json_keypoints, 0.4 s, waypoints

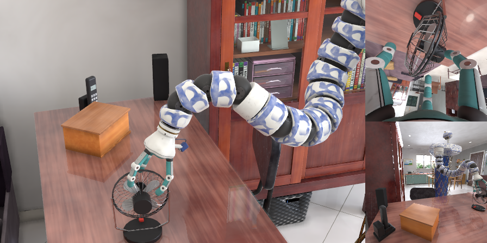R 817 -45 194, 45 7 -89, 4 99 10, 100, tips 0 -75 148, 41 28 151, -40 30 151. Camera 994 1129 986, -21 -86 -46, -97 24 -1
{"arm": {"points": [762.6, -53.4, 301.0, 814.8, -104.5, 188.4, 819.6, 14.9, 200.4], "thumb": [0.0, -74.7, 147.6], "index": [40.9, 28.5, 150.7], "middle": [-39.8, 29.6, 151.3]}}

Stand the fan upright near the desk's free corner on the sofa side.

{"arm": {"points": [763.0, -53.3, 299.9, 814.6, -119.6, 185.8, 820.6, 30.1, 200.9], "thumb": [0.0, -87.5, 144.1], "index": [58.4, 33.7, 146.8], "middle": [-58.1, 33.6, 146.4]}}
